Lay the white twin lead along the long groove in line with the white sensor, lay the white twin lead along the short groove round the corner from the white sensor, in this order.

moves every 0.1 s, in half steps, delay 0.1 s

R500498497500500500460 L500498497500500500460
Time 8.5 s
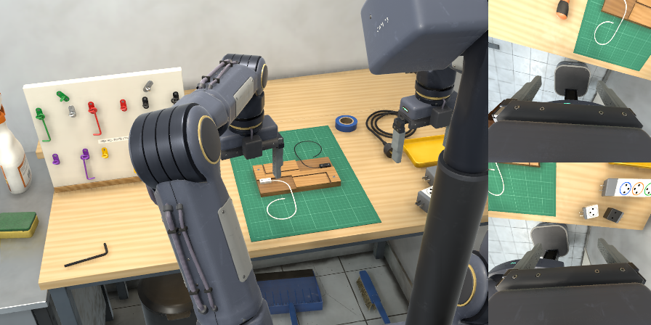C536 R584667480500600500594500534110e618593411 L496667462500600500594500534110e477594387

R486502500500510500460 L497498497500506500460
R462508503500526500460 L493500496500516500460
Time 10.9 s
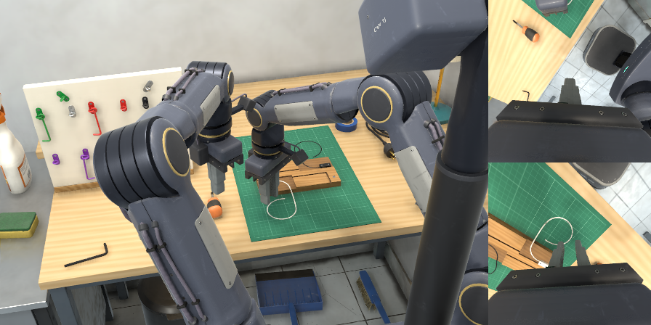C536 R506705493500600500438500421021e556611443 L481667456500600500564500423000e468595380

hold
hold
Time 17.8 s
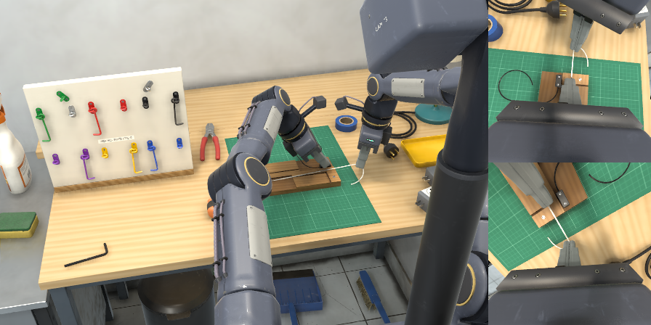C536 R564709528483598504526500596000e605620460 L543706526558581510518500402000e493654443

R503504497 L500514497
R503500494 L500510497
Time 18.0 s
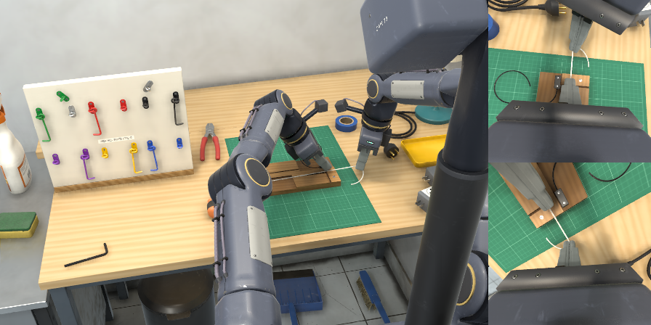C536 R564711528483598504526500596000e605620461 L544708526558581510518500402000e493655443

R502498484501508501500 L499504496
R502496473503516506500 L499502496
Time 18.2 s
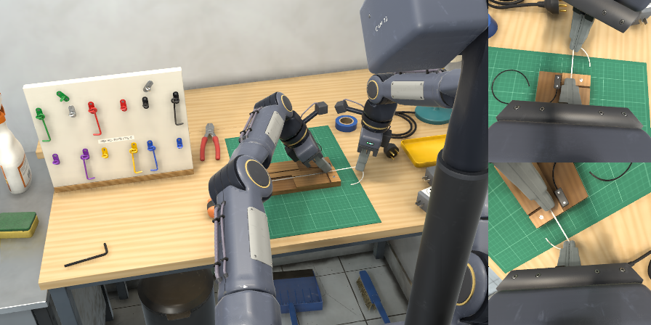C536 R564711528483598504526500596000e605620461 L544709526558581510518500402000e493655444

R498498458504524510500
R494498448505532511500
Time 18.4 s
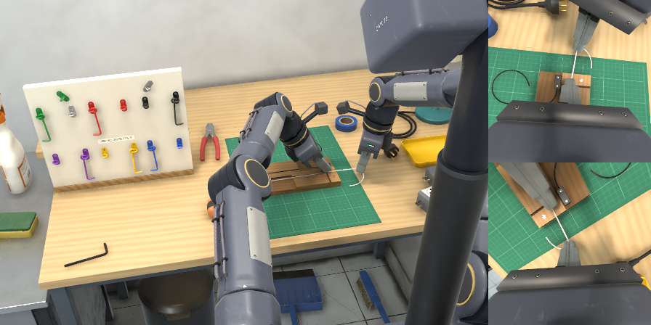C536 R564711526481598506531500595000e606618458 L544709526558581511518500402000e493655444

R484498440507538513500
R476498440508540514500
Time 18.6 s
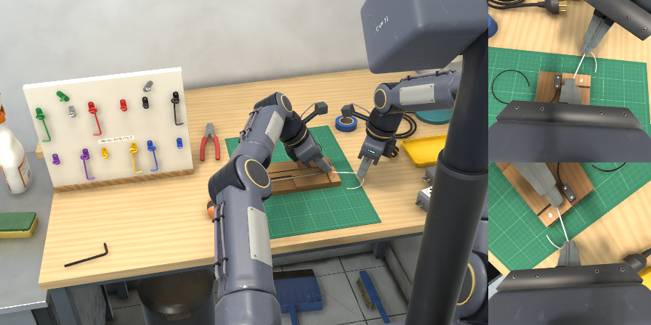C536 R564711520477597510542500591000e608614454 L544709526558581511518500402000e493655444

R467498443508540514500
R460498450508540511500
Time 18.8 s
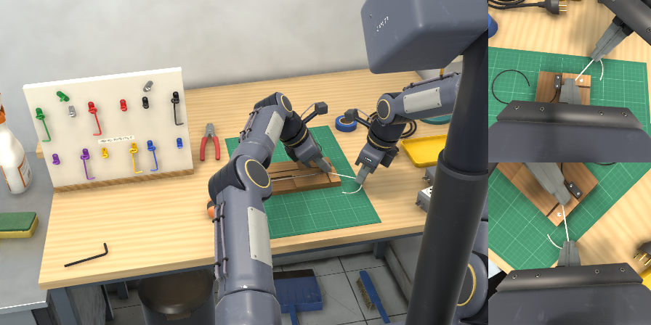C536 R561711515474595517555500584000e608609449 L544709526558581511518500402000e493655444

R454500458506538506500
R455498468501532501500
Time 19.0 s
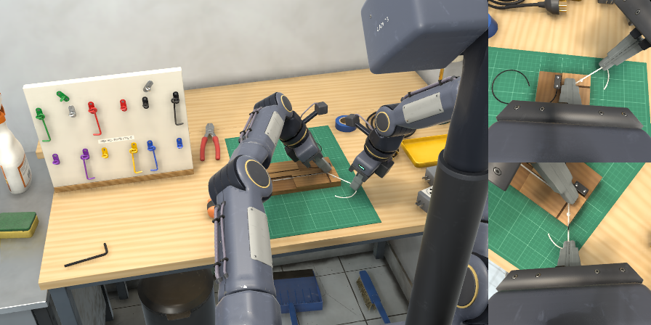C536 R557711509473593524567500574000e606605445 L544709526558581511518500402000e493656444

R460498475500528500500
R468500481500522500500
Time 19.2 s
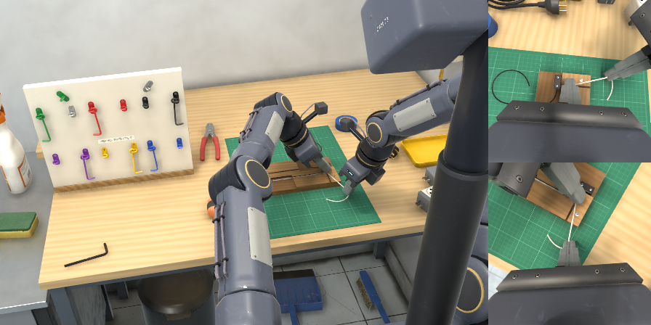C536 R552711506475593528575500566000e600603443 L544709526558581511518500402000e493656444

R481504485500512500500
R493506490500506500500
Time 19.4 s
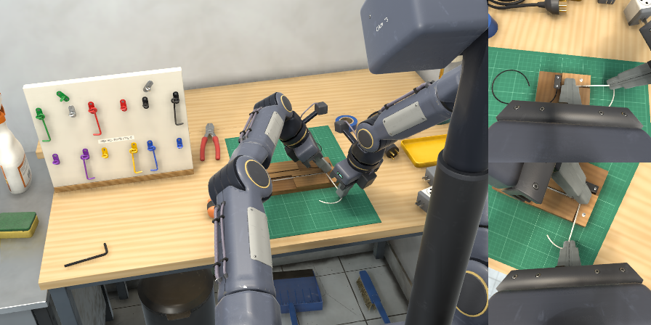C536 R549712504478593530581500559000e594601442 L544709526558581511518500402000e493656444

R499508493
R500508492
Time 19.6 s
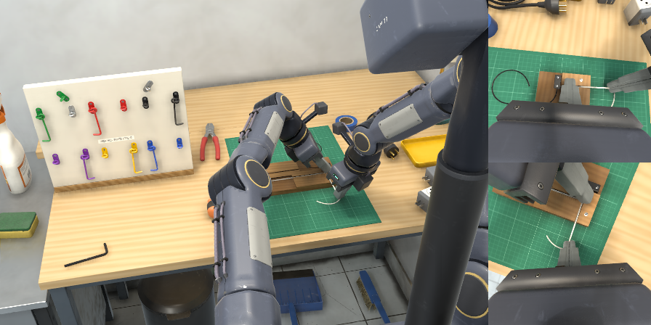C536 R548712504478592531582500557000e593601441 L544709526558581511518500402000e493655444

hold
hold
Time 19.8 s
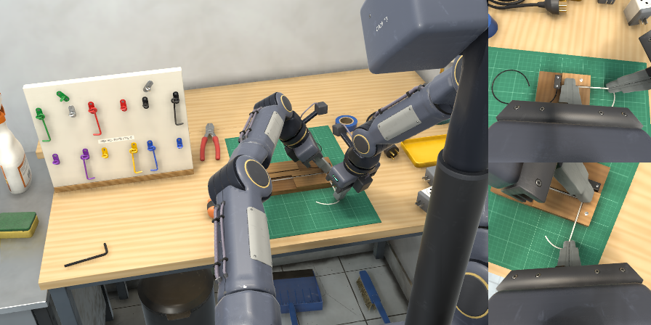C536 R548713504479592532583500556000e592601442 L544709526558581511518500402000e493655444

hold
R500500494499498499514
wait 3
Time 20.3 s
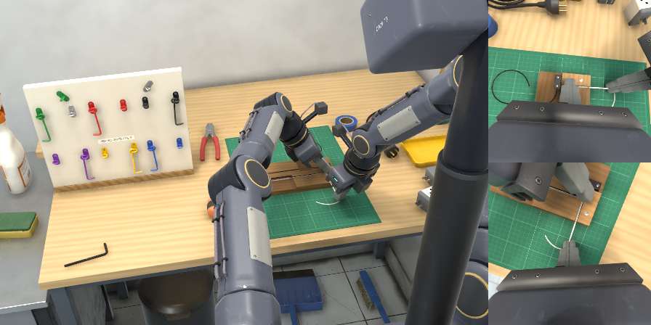C536 R548713504479592531582500557000e592601442 L544709526558581511518500402000e493655444

hold
hold
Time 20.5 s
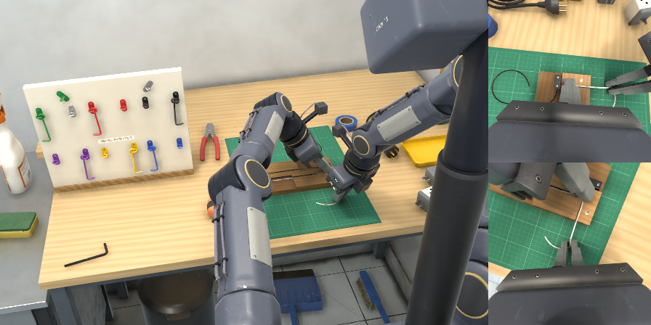C536 R548714503479593531582500557013e592601442 L544709526558581511518500402000e493655444

R503488494 L499500496504504502500
R510468487 L502496496510514502500
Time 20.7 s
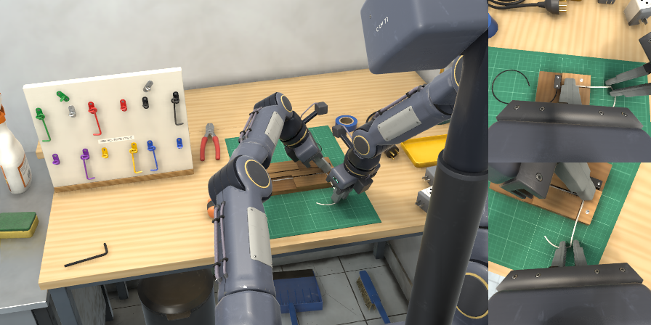C536 R548713503479593531582500557014e592601442 L544709526558581511518500402000e493655444

R523444481 L502492496523530500500
R539426474 L504490496540550501500
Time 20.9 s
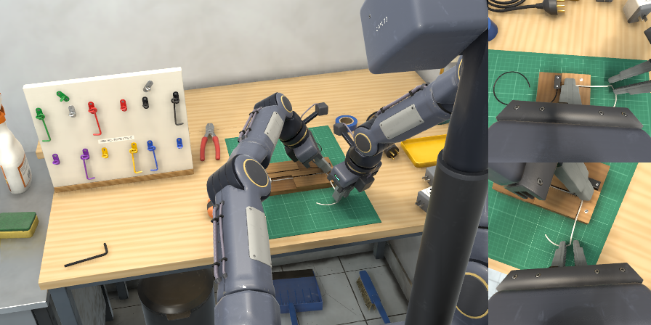C536 R549711502479593531582500557014e594600440 L544709526558581511514503401000e492655444

R552420470 L503494494548560501500
R560418470 L503498492548560501500
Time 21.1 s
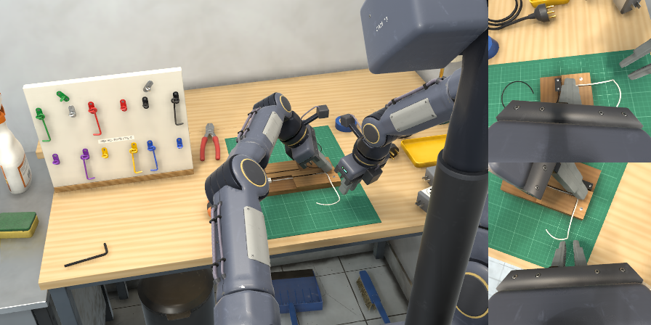C536 R553703500479593531582500557014e600597433 L545709526560579511496517402000e491655443

R560430476 L500502492537546501500
R551442478 L500506494520524500500
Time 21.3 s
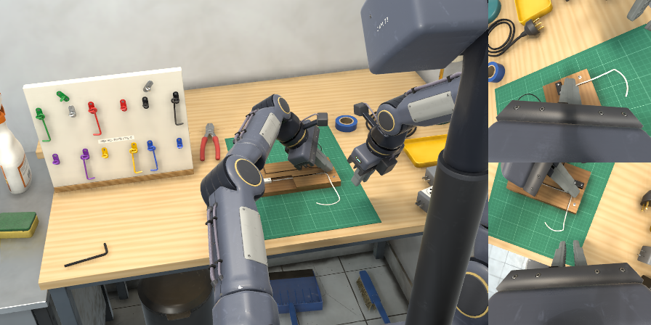C536 R559694497479593531582500557014e607594425 L545709526562578512475534409000e489655443

R536462485
L499502496
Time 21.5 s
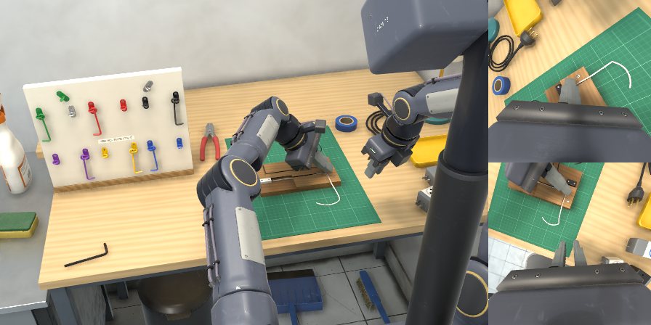C536 R565688495479593531582500557014e611593418 L545709525563577512465541416000e487655443

R501496499 L499498496
L499492496
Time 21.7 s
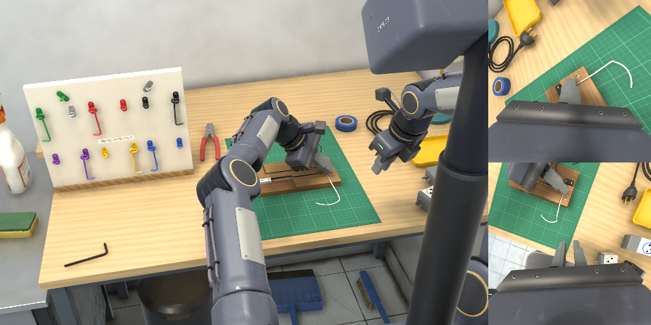C536 R567686494479593531582500557014e613593416 L545709525563577512465542416000e487655443

L500488489
L505492476
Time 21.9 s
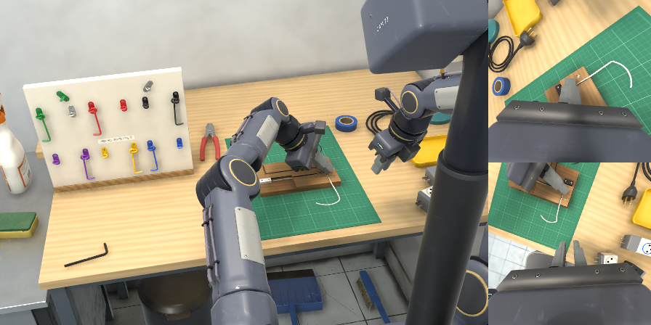C536 R567686494479593531582500557014e613593416 L545709525563577512465541416000e487655443

L503500475
L500508486
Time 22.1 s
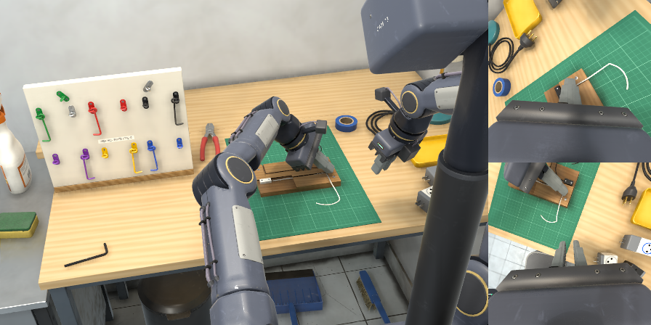C536 R567686494479593531582500557014e613593416 L546708523563577512465541416000e485652442

L497508497
hold
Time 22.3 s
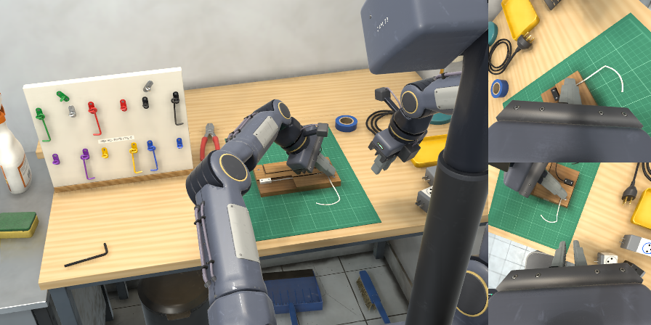C536 R567686494479593531582500557014e613593416 L546709522563577512465541416000e483651442

hold
hold
hold
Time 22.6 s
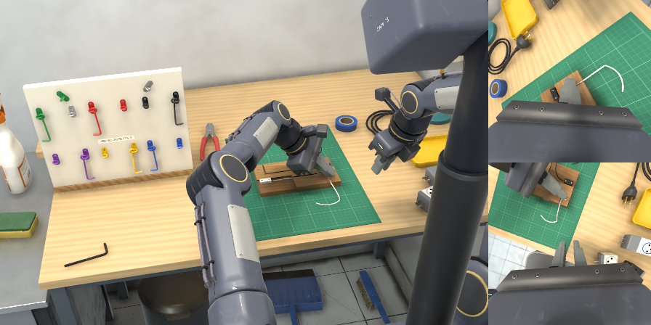C536 R567686494479593531582500557014e613593416 L546709522563577512465541416000e483651442

R497500497
hold
hold
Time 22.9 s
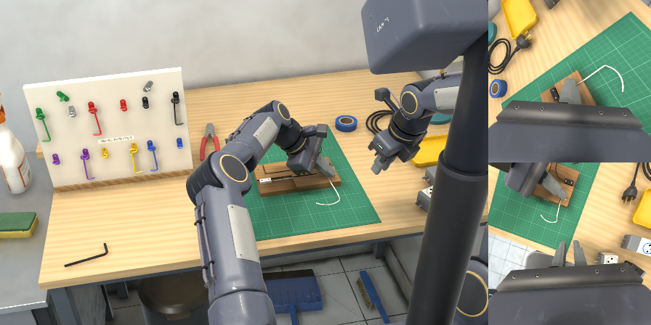C536 R567686494479593531582500557014e613593416 L546709522563577511465541416000e483652442

hold
L494478494
L489454488500500500514
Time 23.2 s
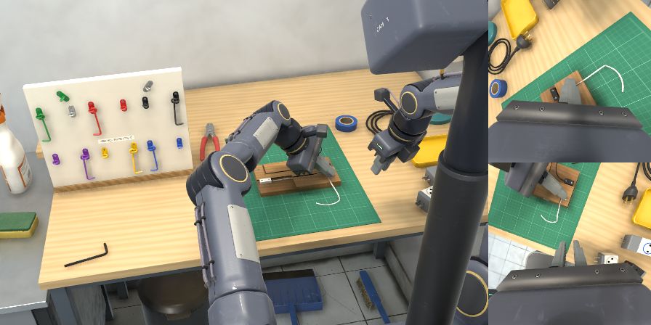C536 R567686494479593531582500557014e613593416 L546709522563577511465541416000e483652442

L474428475
L458414459
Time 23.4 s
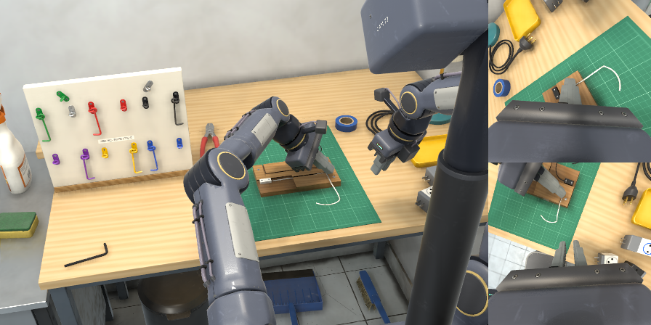C536 R567686494479593531582500557014e613593416 L545705521563577512466541416000e482648441

L445412448
L439424442
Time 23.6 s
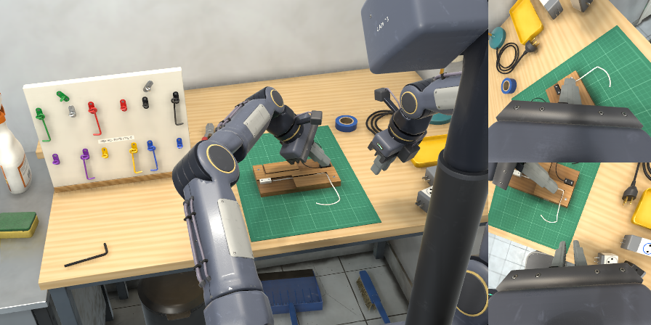C536 R567686494479593531582500557014e613593416 L541696517563577512466541416000e477641437

R499498499 L445440448500500500500
L454456458
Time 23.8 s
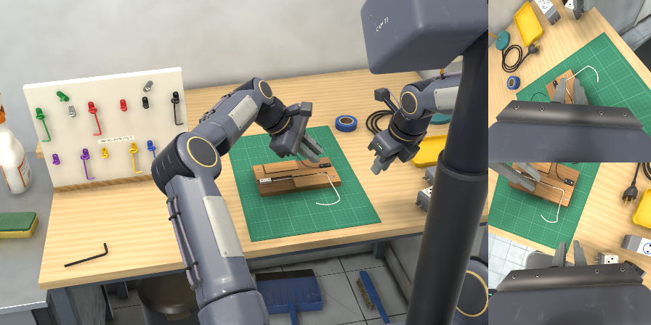C536 R567686494479593531582500557014e613593416 L534688511563577512466541416014e470634431

L476478475
L493492490
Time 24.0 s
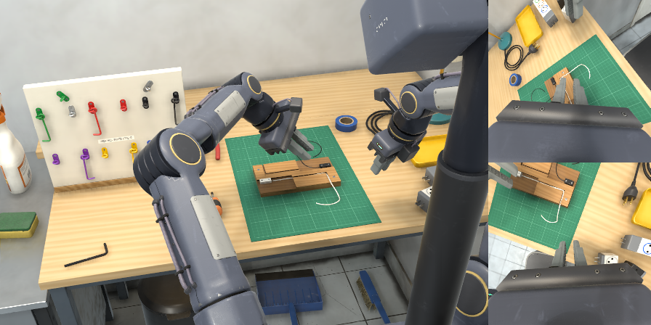C536 R567686494479593531582500557014e613593416 L529683507563577512466542416014e465629426

hold
R500498497
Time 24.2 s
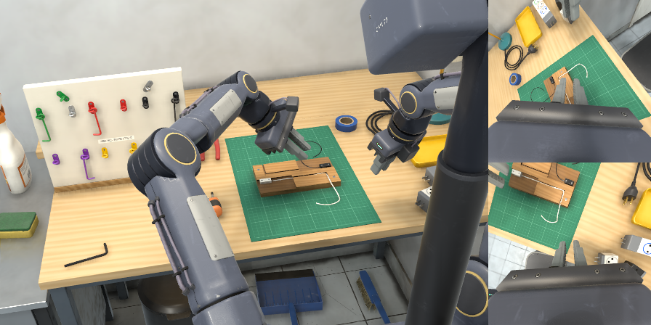C536 R567686494479593531582500557014e613593416 L528682506563577512466541416014e464628426

hold
hold
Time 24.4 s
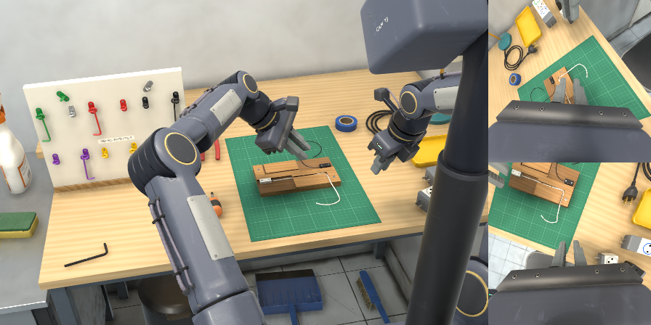C536 R567686494479593531582500557014e613593416 L528682506563577512466541416014e464628426

hold
hold
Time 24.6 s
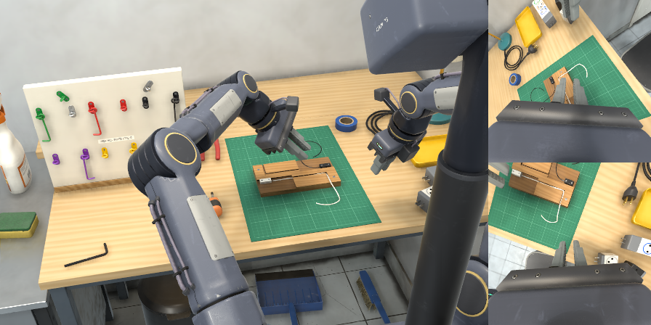C536 R567686494479593531582500557014e613593416 L528682506563577512466541416014e464628426

hold
hold
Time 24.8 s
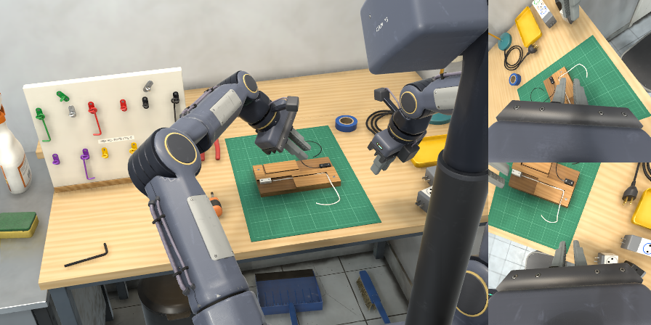C536 R567686494479593531582500557014e613593416 L528682506563577512466541416014e464628426

done
